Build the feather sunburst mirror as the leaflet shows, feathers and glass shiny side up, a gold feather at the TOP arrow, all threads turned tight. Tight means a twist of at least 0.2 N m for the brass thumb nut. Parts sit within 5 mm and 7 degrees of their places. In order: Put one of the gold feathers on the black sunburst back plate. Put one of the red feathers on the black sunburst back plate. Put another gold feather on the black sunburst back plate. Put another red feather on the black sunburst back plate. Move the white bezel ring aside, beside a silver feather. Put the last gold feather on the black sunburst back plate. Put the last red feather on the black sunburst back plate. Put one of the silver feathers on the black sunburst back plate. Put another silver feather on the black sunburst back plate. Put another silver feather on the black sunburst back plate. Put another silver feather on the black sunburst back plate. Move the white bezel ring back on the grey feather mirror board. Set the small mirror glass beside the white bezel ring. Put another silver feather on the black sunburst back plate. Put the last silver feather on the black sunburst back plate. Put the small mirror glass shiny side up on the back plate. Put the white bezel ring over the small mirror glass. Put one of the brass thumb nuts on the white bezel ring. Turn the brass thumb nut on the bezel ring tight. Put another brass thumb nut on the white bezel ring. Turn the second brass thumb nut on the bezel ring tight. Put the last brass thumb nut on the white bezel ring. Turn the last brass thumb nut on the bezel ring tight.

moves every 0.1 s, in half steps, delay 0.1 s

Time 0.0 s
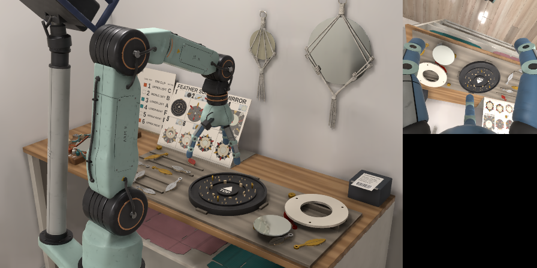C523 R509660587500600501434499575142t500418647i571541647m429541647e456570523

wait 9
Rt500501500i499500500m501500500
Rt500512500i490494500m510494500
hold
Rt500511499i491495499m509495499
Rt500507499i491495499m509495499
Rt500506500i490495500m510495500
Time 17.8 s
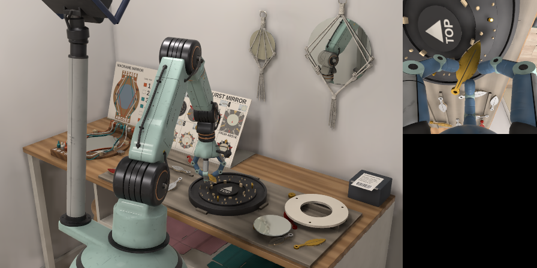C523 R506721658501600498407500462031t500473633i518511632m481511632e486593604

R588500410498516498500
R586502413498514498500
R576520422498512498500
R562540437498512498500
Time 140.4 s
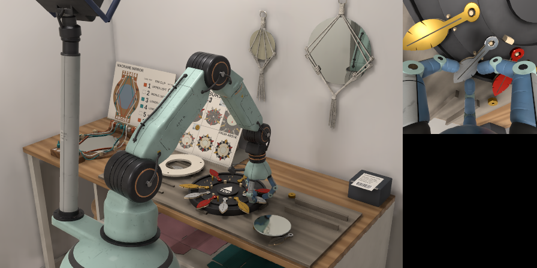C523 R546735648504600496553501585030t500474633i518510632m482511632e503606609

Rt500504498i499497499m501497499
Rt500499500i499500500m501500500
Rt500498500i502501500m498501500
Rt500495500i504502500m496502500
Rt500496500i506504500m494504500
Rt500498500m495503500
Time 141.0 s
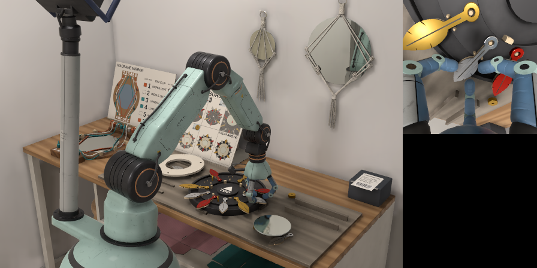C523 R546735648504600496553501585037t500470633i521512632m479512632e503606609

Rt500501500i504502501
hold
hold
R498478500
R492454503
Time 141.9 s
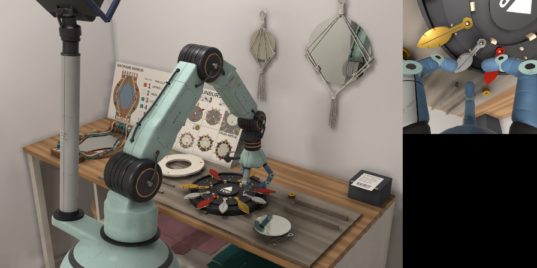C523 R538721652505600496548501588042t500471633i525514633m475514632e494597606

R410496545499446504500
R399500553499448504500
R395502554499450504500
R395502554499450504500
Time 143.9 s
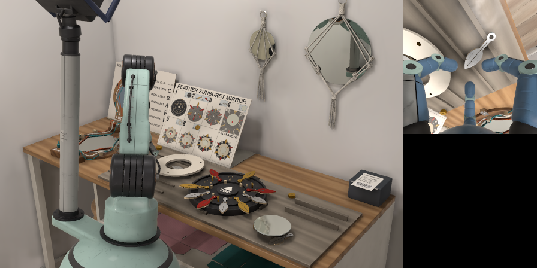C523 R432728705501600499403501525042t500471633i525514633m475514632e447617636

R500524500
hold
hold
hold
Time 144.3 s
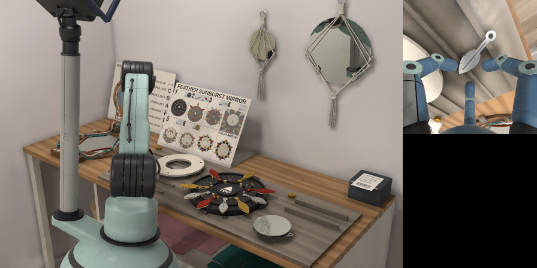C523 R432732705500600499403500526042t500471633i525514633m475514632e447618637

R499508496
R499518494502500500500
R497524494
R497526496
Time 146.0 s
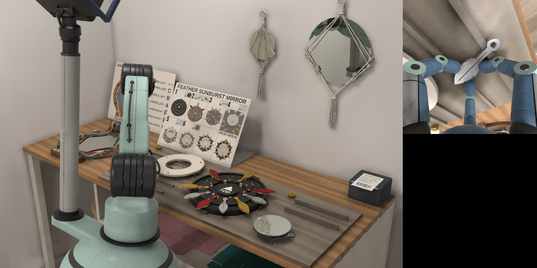C523 R432739704500600500403500526031t500476632i519512632m480512632e447621638

Rt500507497
hold
Ri495494497m505494497
hold
hold
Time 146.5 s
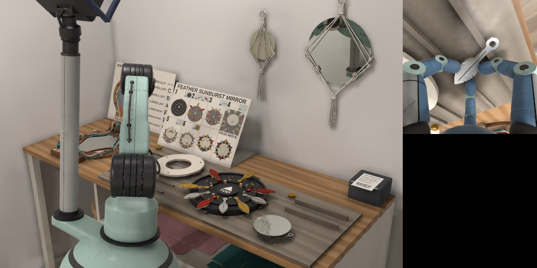C523 R432739704500600500403500526030t500475633i518512632m481512632e447621638

hold
hold
R500500500
R500496500i496493497m504493497
R500476500
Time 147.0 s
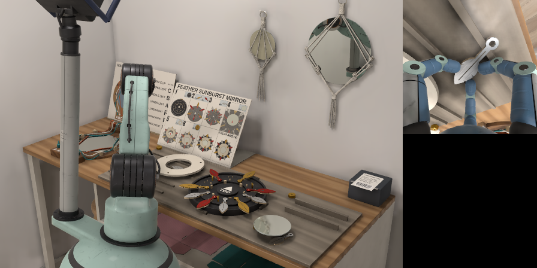C523 R432739704500600500403500526030t500475633i518512632m481512632e447621638

R504452499
R516428496
R531418491500496500500
R546438485500476502500
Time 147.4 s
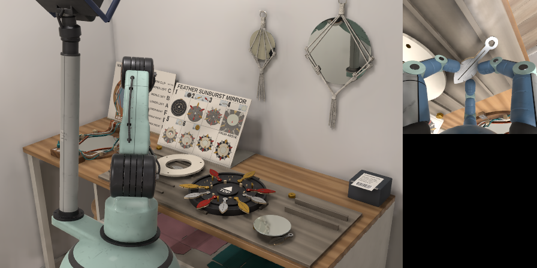C523 R435725703500600501403500524030t500475633i518511632m481512632e449612633

R562468481498452502500
R579490476498440500500
R597498472500436500500
R605500469502434502500t500508495i497494497m503493497
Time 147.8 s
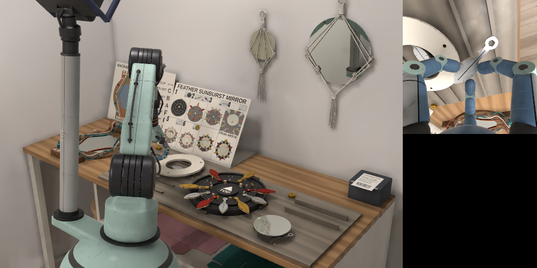C523 R452721698499600501401499483030t500475633i518511632m481512632e458605628

R605500469502436500500
R603500469502436500500
R601502469500436500500
R595502472500436500500
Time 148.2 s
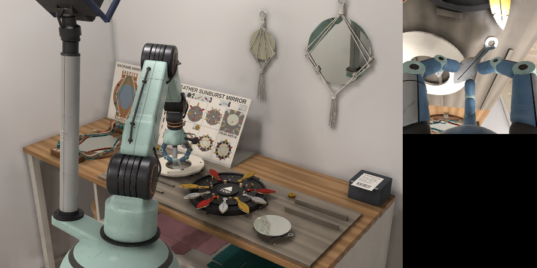C523 R475721691497600502421499438030t500474633i518511632m481511632e470602624

R581506476502438500500i498494498m502494497
R568524480502454500500
R554540484500472498500
R529546492500488498500
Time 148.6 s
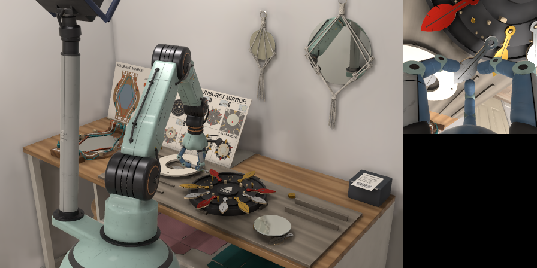C523 R491726687497600502447500415030t500474634i518511632m481511632e477604623

R508542497
R502526500
hold
R500500500
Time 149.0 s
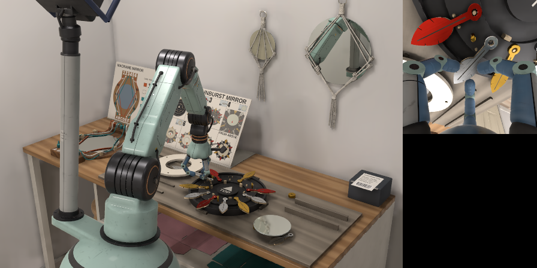C523 R492731687497600502448500414030t500474634i518511632m481511632e479608625

hold
hold
R498506498502500498500
R495512497
R495512497502500498500
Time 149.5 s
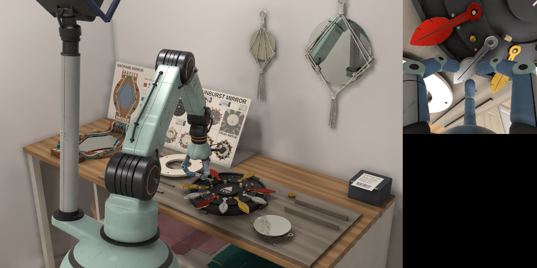C523 R492733686498600502448501414030t500474634i518511632m481511632e478608625

R500508498
R502506500
R502506500
R502504500
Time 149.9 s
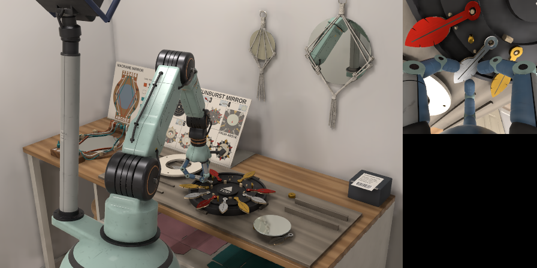C523 R492734686499600503448502414030t500474634i519510632m481511632e478608626

Rt500509494m503494498
hold
hold
Rt500505497i499497499m501497499
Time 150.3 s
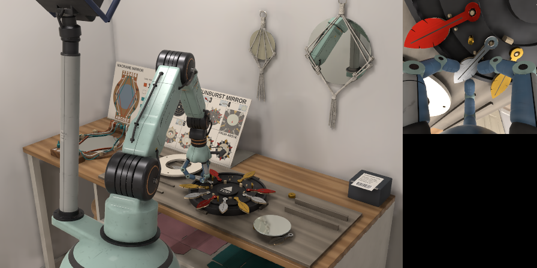C523 R492735686499600503448502414030t500474633i519510632m481511632e479608626

Rt500500501i500499500m500500499
Rt500498500i502501500m498501500
Rt500495500i504502500m496502500
Rt500494500i505503500m495503500
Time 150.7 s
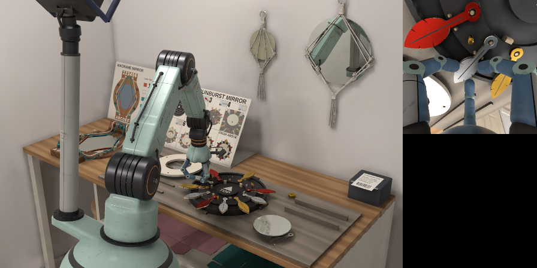C523 R492735686499600503448502414033t500472633i520511632m479511632e479608626

Rt500497499i505503500
Rt500500499m497502500
Rt500502499i502502500m499501501
Rm499501501
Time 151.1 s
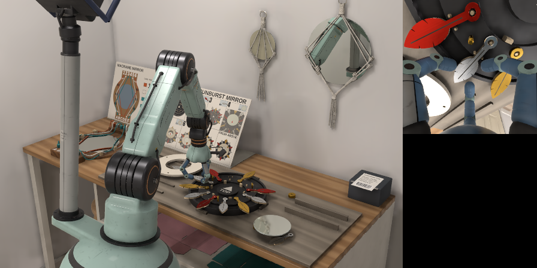C523 R492735686499600503448502414042t500471632i525514632m475514632e479608626

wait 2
R500480498
R500460498498500500500
R500442498496500499500
R502434498
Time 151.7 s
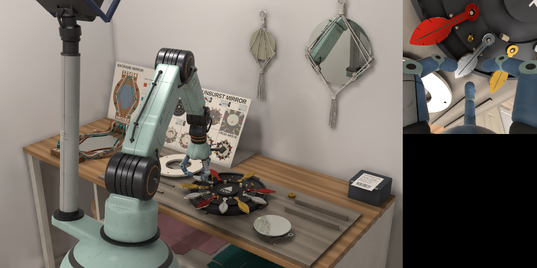C523 R492729686499600502448501414042t500471632i525515632m475514633e477604623

R502442500496500499500
R500460500
R500478500
hold
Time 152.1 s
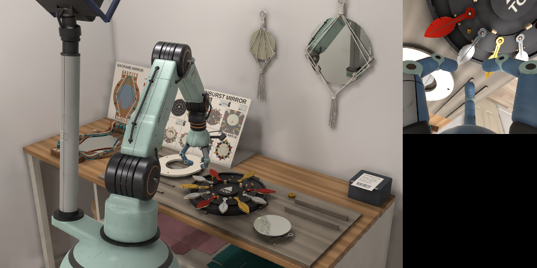C523 R492717686500600500448500414042t500471632i525515632m475514633e476600619

hold
hold
Rt500498502i502501502m498501502
Rt500487510i512507510m488507510
Rt500472515i528516515m472516515
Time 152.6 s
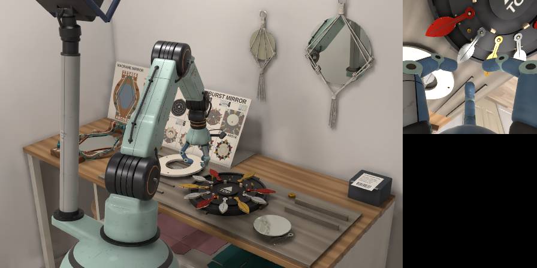C523 R492717685500600500448500414048t500468636i528516635m472516636e476600619

Rt500459512i538522512m463522512
Rt500461505i534519505m466520505
Rt500474499i522512499m478513499
Rt500487498
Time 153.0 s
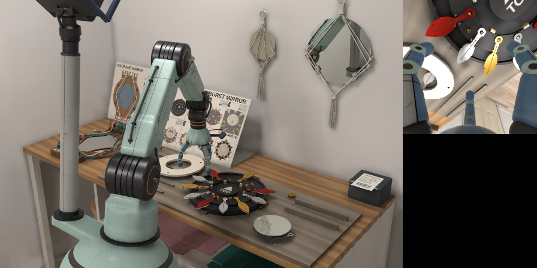C523 R492717685500600500448500414140t500422648i568539647m432539648e476600619

Ri503502499
hold
R493500505t500513501i489494500m510494500
R481502511t500515500
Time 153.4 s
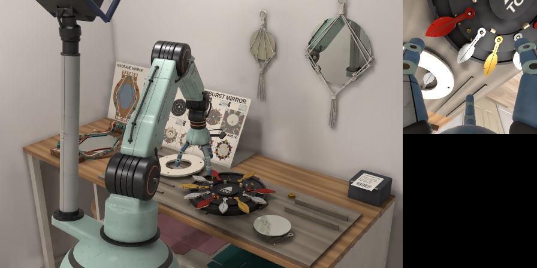C523 R492717686500600500448500414142t500420647i569539647m431540647e476600620

R472502518500502498500t500512500i490495500m510494500
R465502523500504498500t500506499i491495499m509495499
R457504526500504500500t500504500i490495500m509495500
R453504527500506500500t500505500i490494500m509494500
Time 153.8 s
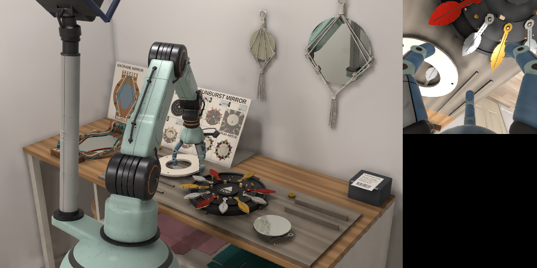C523 R484718690500600500446500416113t500434647i555532647m445532647e472602623

R450504530498506498500t500506500i490494500m510494500
R448504532498504498500t500507500i490494500m510494500
R448504532500504500500t500508500i491495500m510495500
R450504531500506500500t500508500i496497500m504498500
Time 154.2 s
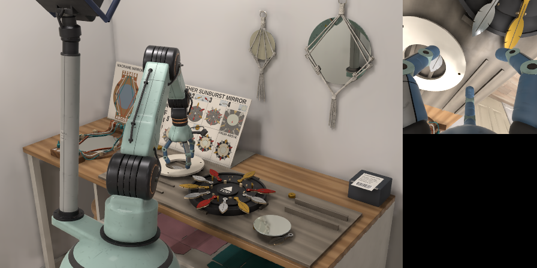C523 R473719697501600498443499418090t500442647i543525647m456525647e467606627

R450506531500506498500t500508500i497498500m504498500
R448508530500506498500t500508500i498499500
R450510530500506498500t500498500i497499500m503498500
R455514527500506500500t500503500i492495499m509495499
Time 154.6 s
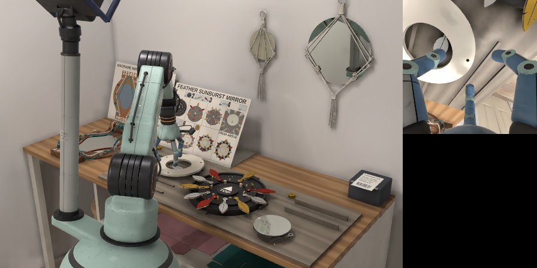C523 R462720704503600497439500421080t500450647i540523647m459524647e461611632

R465520521500504500500i498499500m502499500
R476526516t500508499i495497499m505497499
R485530508t500501500i502501500m498501500
R494528503t500502500i503502500m497502500
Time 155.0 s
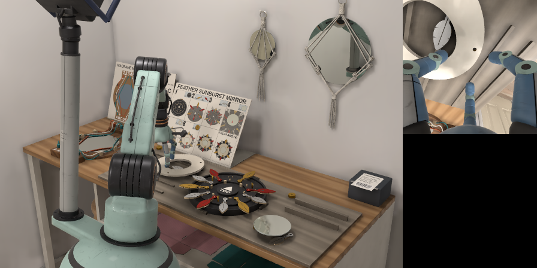C523 R456726707503600497438499422070t500454646i536521646m464521646e458616636

R500518500
R500508500t500501500
R500502500
hold
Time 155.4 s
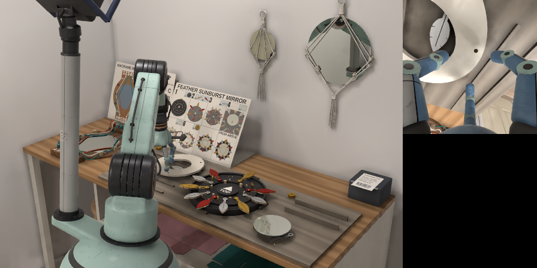C523 R455728707503600497438500422075t500454647i539523646m461523646e458617636

Ri501500500
R502504500
R502514502500502502500
R503522504498502502500
R503524504
R502524502
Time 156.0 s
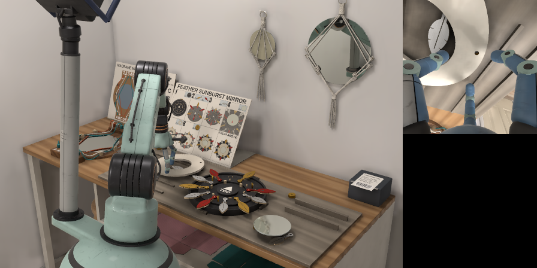C523 R456732708502600496437498422075t500454647i540523646m461523646e458621638

R500520498
R500512498
R500506500
hold
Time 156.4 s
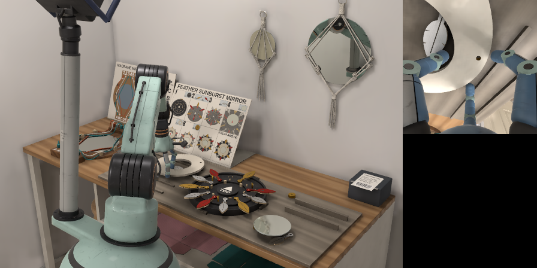C523 R456735707502600496437498422075t500454647i540523646m461523646e459622639

hold
hold
Rt500505500i496498500m504497500
hold
Rt500505500i496498500
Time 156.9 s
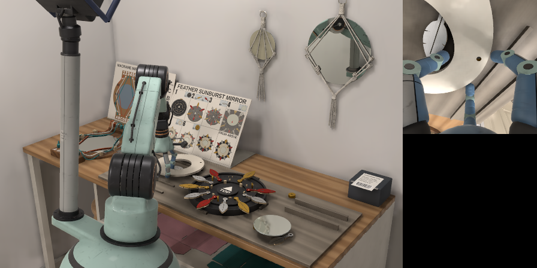C523 R456736708502600497437498422070t500457647i537521646m463521646e459622639

Rt500505500i496498500m504498500
Rt500505500i496498500m504498500
Rt500505500i496498500m504498500
Rt500501500i499500500m501499500
Rt500504499i495497499m505497499
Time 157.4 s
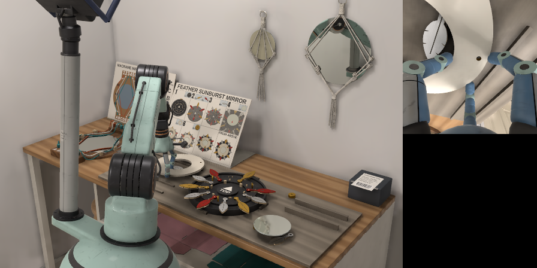C523 R456735708502600497437498422060t500462647i533520646m467520646e459622639

Rt500508498i491494498m509494498
Rt500510497i489493497m512493497
hold
Rm509493497
Ri492493498
Rm508492498
hold
R500486500
R500464500
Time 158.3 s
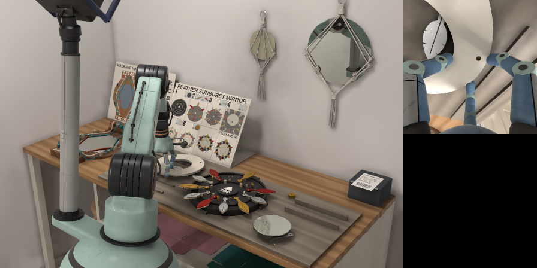C523 R456735708502600496437498422059t500462646i532519646m469519646e459622638

R511442494
R530428484500502500500i493492498m507492498
R551440472500510500500
R563470463500522500500
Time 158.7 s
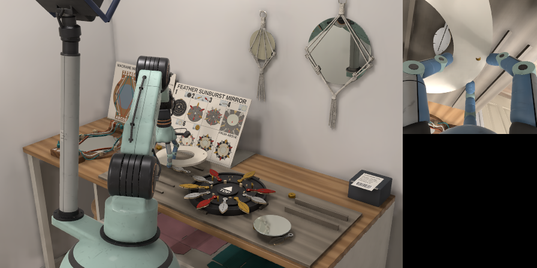C523 R462721704501600497435498424059t500461646i532519646m468519646e462612633

R570492455502530500500
R578498450502530500500
R585498447500528498500
R587500445500526498500t500510498m506492498
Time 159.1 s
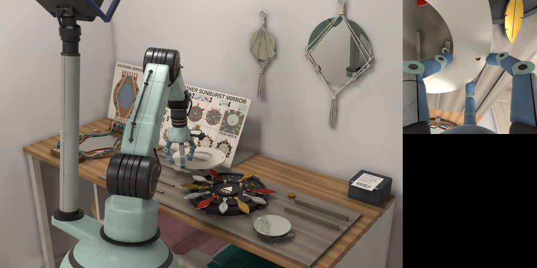C523 R480720694501600497419499441059t500461646i532518646m468519646e470605626

R585500445500526498500
R587500447502526498500
R587500447502526498500
R587500445500526498500i495493498
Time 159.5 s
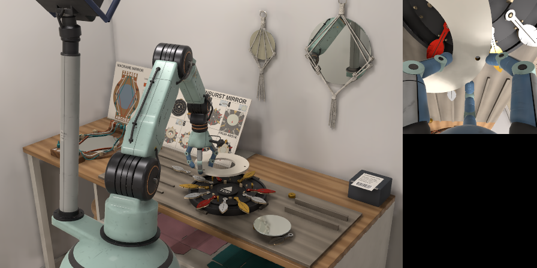C523 R499721682501600498409500458059t500461647i531518646m468518646e479601619

R585498445500526500500
R585498445500526500500
R585500445500526498500
R585500447500526498500
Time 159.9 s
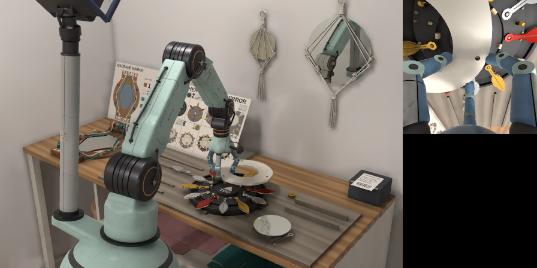C523 R518721670500600498403499477059t500461647i532518646m468518646e488599613

R585500447500526498500
R587500445500526498500
R587500445500526498500
R587498447500528498500
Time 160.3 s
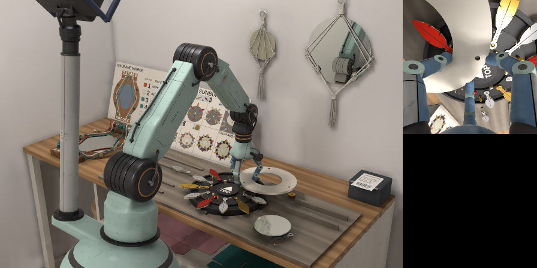C523 R537721658500600498400500497059t500461647i532518646m468518646e496600608

R587498447502528498500
R585500447502526498500i496493499m505492498
R585500447500526498500
R583502448500528498500
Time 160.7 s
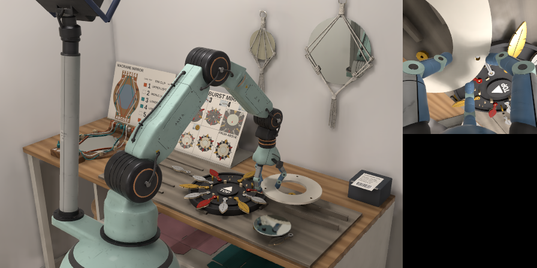C523 R557721646500600499402500518059t500460647i532518646m468517646e505603603

R578510450500526498500
R567522458500520498500
R546536471500512498500
R524542486500506498500
